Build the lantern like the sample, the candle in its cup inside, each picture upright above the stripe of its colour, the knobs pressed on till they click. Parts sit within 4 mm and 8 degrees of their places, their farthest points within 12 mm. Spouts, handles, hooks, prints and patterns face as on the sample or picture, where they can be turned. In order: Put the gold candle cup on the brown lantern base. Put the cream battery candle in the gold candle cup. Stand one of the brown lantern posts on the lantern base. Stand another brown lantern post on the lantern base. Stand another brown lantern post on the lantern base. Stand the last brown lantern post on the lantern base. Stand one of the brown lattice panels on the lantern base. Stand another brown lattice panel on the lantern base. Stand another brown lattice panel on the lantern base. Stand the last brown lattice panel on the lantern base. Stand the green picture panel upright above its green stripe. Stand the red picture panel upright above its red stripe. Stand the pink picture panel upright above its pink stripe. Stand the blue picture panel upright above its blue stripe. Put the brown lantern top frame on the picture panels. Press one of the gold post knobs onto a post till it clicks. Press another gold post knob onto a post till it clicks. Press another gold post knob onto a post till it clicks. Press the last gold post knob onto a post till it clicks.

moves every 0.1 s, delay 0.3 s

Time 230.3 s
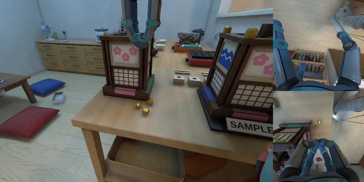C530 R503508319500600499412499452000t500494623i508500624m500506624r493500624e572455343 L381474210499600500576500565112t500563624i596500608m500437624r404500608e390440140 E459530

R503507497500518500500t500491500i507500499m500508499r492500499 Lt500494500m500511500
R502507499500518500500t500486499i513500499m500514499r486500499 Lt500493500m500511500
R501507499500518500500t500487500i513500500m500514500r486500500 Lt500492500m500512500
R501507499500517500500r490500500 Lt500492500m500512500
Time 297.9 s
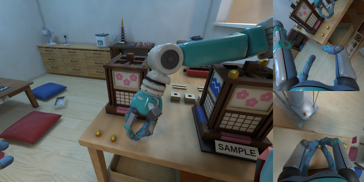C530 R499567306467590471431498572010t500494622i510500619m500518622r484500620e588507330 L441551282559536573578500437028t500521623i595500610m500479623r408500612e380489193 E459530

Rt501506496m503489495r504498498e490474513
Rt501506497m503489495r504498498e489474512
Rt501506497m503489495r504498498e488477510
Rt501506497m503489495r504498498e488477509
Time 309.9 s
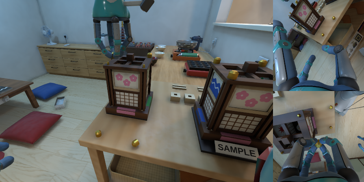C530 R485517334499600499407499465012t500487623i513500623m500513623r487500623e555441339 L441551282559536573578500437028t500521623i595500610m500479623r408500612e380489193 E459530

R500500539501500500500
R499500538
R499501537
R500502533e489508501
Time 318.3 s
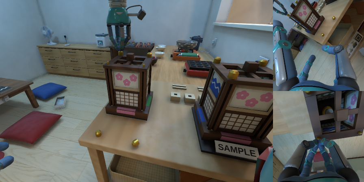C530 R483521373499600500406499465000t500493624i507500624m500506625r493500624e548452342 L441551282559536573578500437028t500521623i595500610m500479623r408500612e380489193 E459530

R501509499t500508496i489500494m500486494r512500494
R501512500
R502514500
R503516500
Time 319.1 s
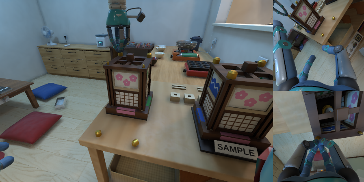C530 R483522373498600501406498465000t500493624i507500624m500506625r493500625e548453343 L441551282559536573578500437028t500521623i595500610m500479623r408500612e380489193 E459530

hold
hold
R504522501
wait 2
R504516500
R504509500t500507496m500487494
R502496500t500502497i495500496m500494496r506500496
R501483495t500493499i505500498m500506498r495500498
R496477479t500487500i512500499m500514498r488500499
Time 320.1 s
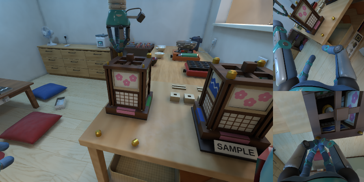C530 R483522373498600501406498465000t500493624i507500624m500506625r493500625e548454343 L441551282559536573578500437028t500521623i595500610m500479623r408500612e380489194 E459530

R491481461t500488500i512500500m500514498r488500499e503483496
R489491452e500485496
R488497450m500506500e497490497
R488499449e494492497
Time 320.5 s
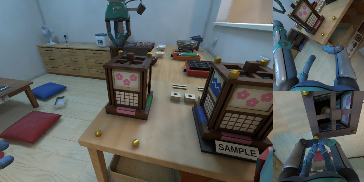C530 R483517368499600500407499465008t500488623i511500622m500509623r490500623e550450341 L441551282559536573578500437028t500521623i595500610m500479623r408500612e380489193 E459530

R487499448e490491496
R488501449e486494496
R488505451e484496496
R490517457e482502497
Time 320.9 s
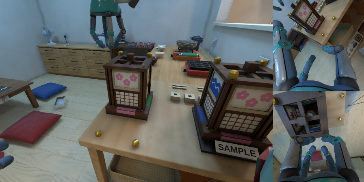C530 R477515347499600500406499465026t500480623i520500623m500520623r480500623e549445340 L441551282559536573578500437028t500521623i595500610m500479623r408500612e380489193 E459530

R492529464e479510498
R495541475e482518501
R497547486e483524502
R498550491e484527502
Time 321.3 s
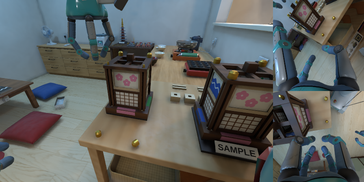C530 R472519326500600500406500465027t500480623i520500623m500520623r480500623e542443338 L441551282559536573578500437028t500521623i595500610m500479623r408500612e380489193 E459530

R498550492e484530501
R499549491e486529500
R499547492e485529498
R500540494e488525498
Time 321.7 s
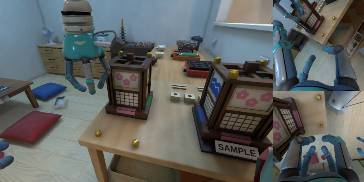C530 R471539318500600500406500465027t500480623i520500623m500520623r480500623e533453338 L441551282559536573578500437028t500521623i595500610m500479623r408500612e380489193 E459530

R500531495
R500521497
R500513499
R501506499
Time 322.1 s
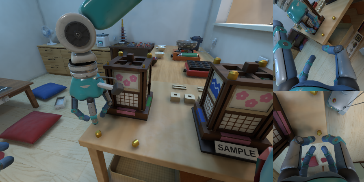C530 R470560315500600500406500465027t500480623i520500623m500520623r480500623e527465337 L441551282559536573578500437028t500521623i595500610m500479623r408500612e380489193 E459530

hold
hold
R500502500
R500507500
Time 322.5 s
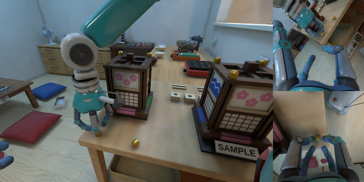C530 R470566315500600500406500465027t500480623i520500623m500520623r480500623e525470337 L441551282559536573578500437028t500521623i595500610m500479623r408500612e380489193 E459530

R501512500
R501514499
R501511499
R501506499
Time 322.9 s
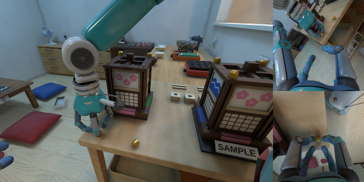C530 R470569315500600500406500465027t500480623i520500623m500520623r480500623e525472337 L441551282559536573578500437028t500521623i595500610m500479623r408500612e380489193 E459530

hold
hold
R500499500t500504500i495500500m500496500r504500500
Rt500505500r505500500
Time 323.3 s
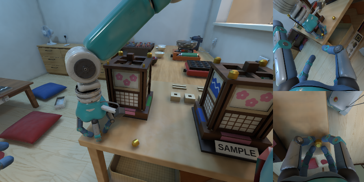C530 R470573315500600500406500465027t500480623i520500623m500520623r480500623e524475336 L441551282559536573578500437028t500521623i595500610m500479623r408500612e380489193 E459530

Rt500505500i494500500m500495500
Rt500505500i494500500m500495500r505500500
Rt500505500i494500500m500495500r505500500
Rt500503500i496500500m500495500r505500500
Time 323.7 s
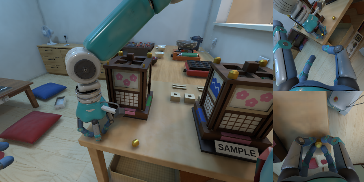C530 R470574315500600500406499465020t500484623i517500624m500517623r483500623e524476336 L441551282559536573578500437028t500521623i595500610m500479623r408500612e380489193 E459530

Rt500503498i493500496m500495497r505500497
Rt500509494i485500491m500486492r514500492
Rt500515491i477500485m500479486r521500486
Rt500515491m500479487r522500486
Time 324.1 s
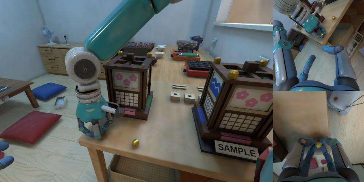C530 R470573315500600500406499465015t500486624i514500625m500515624r486500624e524476336 L441551282559536573578500437028t500521623i595500610m500479623r408500612e380489193 E459530

hold
hold
R501495500
R502491500
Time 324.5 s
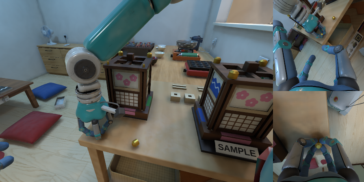C530 R470574315500600500406499465011t500488622i512500623m500513622r487500622e524476336 L441551282559536573578500437028t500521623i595500610m500479623r408500612e380489193 E459530

R505490504
R509491507
R512491510
R514491511e514490506
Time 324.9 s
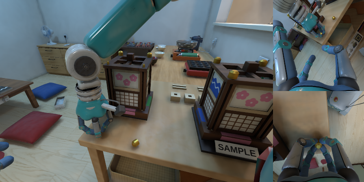C530 R470572315500600500406499465011t500488622i512500623m500513622r487500622e525474336 L441551282559536573578500437028t500521623i595500610m500479623r408500612e380489193 E459530

R513492510e512491505
R510494508e511494504
R506497504e506499502
Re500498500
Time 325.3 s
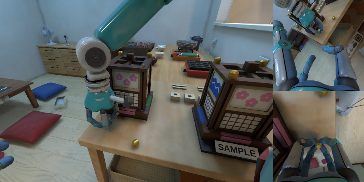C530 R475568320499600500406499465011t500488622i512500623m500513622r487500622e530471339 L441551282559536573578500437028t500521623i595500610m500479623r408500612e380489193 E459530

hold
hold
R500492500
R500484501
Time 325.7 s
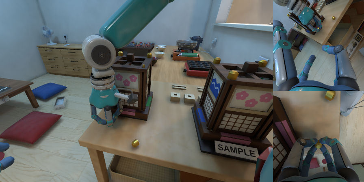C530 R477568322499600500406499465011t500488622i512500623m500513622r487500622e532469340 L441552282559536573578500437028t500521623i595500610m500479623r408500612e380489193 E459530

R500475502
R500468503 L501499499
R501465503 L505501498501501500500
R500465503499500500500 L512505498501502499500
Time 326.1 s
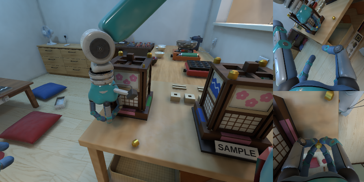C530 R477564322500600500406500465011t500488622i512500623m500513622r487500622e533467340 L441551282559536573578500437028t500521623i595500610m500479623r408500612e380489193 E459530

R500465503 L521511497502504497500
R501465503 L530516497504506496500
R501465504e509479498 L539519499505507495500
R500465503e507479497 L544521503506508494500
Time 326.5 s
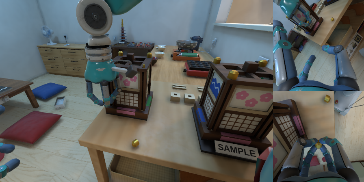C530 R477549324500600499406499465011t500488622i512500623m500513622r487500622e537459341 L445553282561534572576499436028t500521623i595500610m500479623r408500612e380491193 E459530

R500465503 L544520507505507495500
R500465505 L542518510504506496500
R500466508 L540515513
R500468513 L538512516
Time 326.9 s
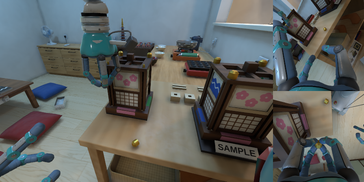C530 R477534325499600499406499465011t500488622i512500623m500513622r487500622e542450340 L462562282571524567569499427028t500521623i595500610m500479623r408500612e387502201 E459530

R501477522 L536511519
R501486531 L534510522
R501497532 L531508523
R500504527 L527506522
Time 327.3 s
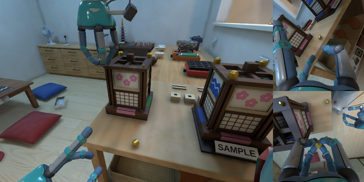C530 R477520330499600499407499465011t500488622i512500623m500513622r487500622e546444339 L479568289574520564566499425028t500521623i595500610m500479623r408500612e398514210 E459530

R500508517e498505501 L520504516
R500508508501500500500 L512502510
R500504502 L505500504
hold
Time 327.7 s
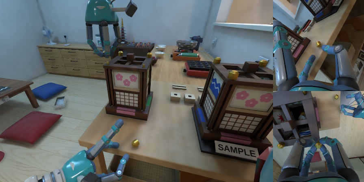C530 R477520343499600499406499465011t500488622i512500623m500513622r487500622e548446340 L492572298574520564566499425028t500521623i595500610m500479623r408500612e411520219 E459530

hold
hold
hold
hold
R501500499
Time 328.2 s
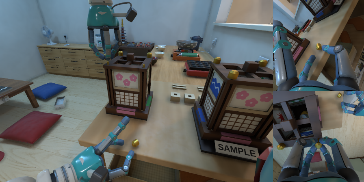C530 R477522344500600499406499465011t500488622i512500623m500513622r487500622e547447340 L494573300574520565566499425028t500521623i595500610m500479623r408500612e414520221 E459530

R501501499
R500503499
R500503499500500499500
R501504500
R501504500500500500500
R501504499
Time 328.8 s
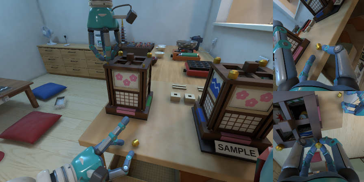C530 R477524344500600499406499465011t500488622i512500623m500513622r487500622e547447340 L494573300574520565566499425028t500521623i595500610m500479623r408500612e414520221 E459530

R501503499
R500501499
hold
hold
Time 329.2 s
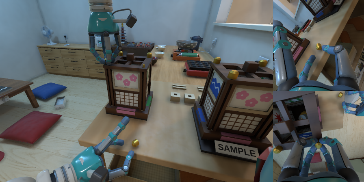C530 R477526344500600499406500465011t500488622i512500623m500513622r487500622e546449340 L494573300574520565566499425028t500521623i595500610m500479623r408500612e414520221 E459530

Rt500511494i483499490m500485491r516499491
Rt500504498i494500497m500495497r506500497
Rt500499500i501500500m500501500r499500500
Rt500498500i502500500m500502500r498500500
Rt500497500i503500500m500503500r497500500
Rt500496500i504500500m500503500r497500500
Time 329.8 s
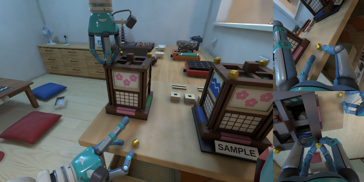C530 R477526344500600499406500465013t500487622i513500623m500513622r487500622e546449341 L494573300574520565566499425028t500521623i595500610m500479623r408500612e414520221 E459530

Rm500503500r497500500
Rt500498500m500502500r498500500
hold
R501494499
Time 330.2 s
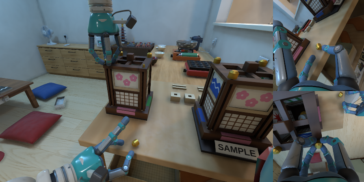C530 R477526344500600499406500465020t500483623i516500623m500516622r484500623e546449340 L494573300574520565566499425028t500521623i595500610m500479623r408500612e414520221 E459530

R501488499i501500500
R501486499t500499500i502500500r499500500
R501487499m500501500
R500491500r498500500
Rt500499501m500502501
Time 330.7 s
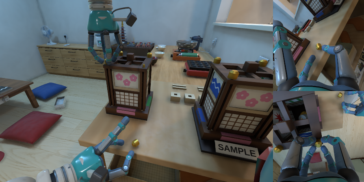C530 R477524344500600499406500465022t500482623i518500623m500518622r482500623e546448340 L494573300574520565566499425028t500521623i595500610m500479623r408500612e414520221 E459530

Rr499500501
Rt500503501i496500501m500498501r503500501
R501499499t500505500i495500500m500496500
Rt500506500i495500500m500495500r505500500
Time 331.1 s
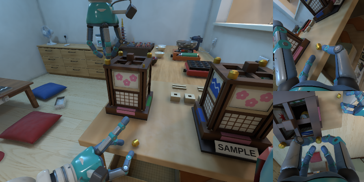C530 R477521344500600499406500465025t500481623i519500623m500519623r481500623e547447340 L494573300574520565566499425028t500521623i595500610m500479623r408500612e414520221 E459530

Rt500506500i494500500m500495500r506500500
Rt500506500i494500500m500495500r506500500
Rt500506500i494500500m500495500r506500500
Rt500506500i494500500m500494500r506500500
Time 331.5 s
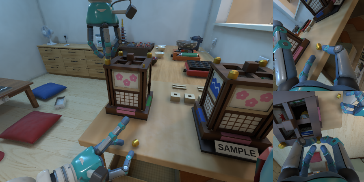C530 R477521344500600499406500465017t500486623i515500623m500516623r484500624e547447340 L494573300574520565566499425028t500521623i595500610m500479623r408500612e414520221 E459530

Rt500506500i494500500m500494500r506500500
Rt500505499i494500499m500494499r506500499
Rt500504499i494500499m500494500r507500499
Rt500504498i494500497m500496498r506500497
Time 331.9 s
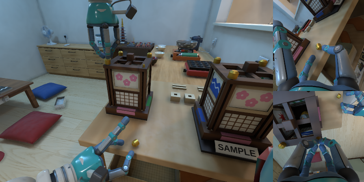C530 R477521344500600499406500465005t500493624i509500624m500510624r490500624e547447340 L494573300574520565566499425028t500521623i595500610m500479623r408500612e414520221 E459530

Rt500507496i491500495m500493496r508500495
Rt500507497i491500495r509500495
Rt500507497
Rr508500496
hold
R500501499
R501504499t500506497i492500496
R501506499
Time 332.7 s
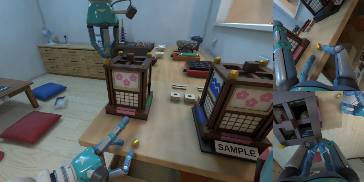C530 R477521344500600499406500465000t500494624i507500624m500507623r492500624e547447340 L494573300574520565566499425028t500521623i595500610m500479623r408500612e414520221 E459530

R501508499t500508495i488500494m500490495r511500494
R501510500500500500500
R501513500
R502515500t500509496
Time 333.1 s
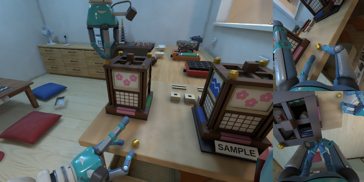C530 R477522344500600500406500465000t500495624i507500624m500507623r492500624e547447340 L494573300574520565566499425028t500521623i595500610m500479623r408500612e414521222 E459530

R503517500
R503517500
R503518500
hold
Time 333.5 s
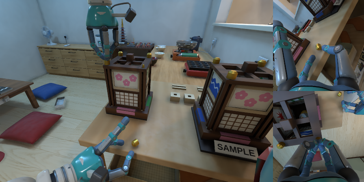C530 R476522344499600500406499465000t500495624i507500624m500507623r492500624e546448341 L494573300574520565566499425028t500521623i595500610m500479623r408500612e414521222 E459530

R503519499
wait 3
R503513500
R503505500t500508496
R504492498t500503497i494500495m500496496r506500496
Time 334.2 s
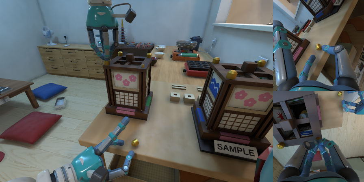C530 R476522345498600501406499465000t500495624i507500624m500507623r492500624e546448341 L494573300574520565566499425028t500521623i595500610m500479623r408500612e414521222 E459530

R505478495t500493499i505500498m500506499r495500499
R505474494t500486499i512500499m500513500r488500499
R505480494t500487500i512500500r488500500
R503490497
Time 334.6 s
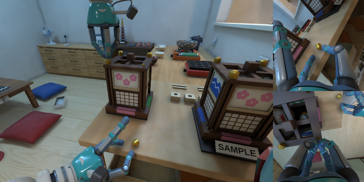C530 R478520343500600499406500465000t500494624i507500624m500507623r492500624e548447340 L494573300574520565566499425028t500521623i595500610m500479623r408500612e414520221 E459530

Rt500496500
Rm500502500
hold
L502499500
